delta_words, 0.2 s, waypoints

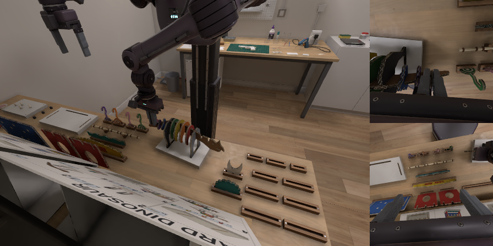R -397 162 620, 0 100 0, 90 0 -43, 110. L -162 458 574, 0 100 0, -87 0 50, 6. Base. Camera 586, -3 64 77, 100 5 0

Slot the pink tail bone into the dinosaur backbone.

R right 0 L right 1 down 5 near 1 tipaway 0 close 6 B500500500
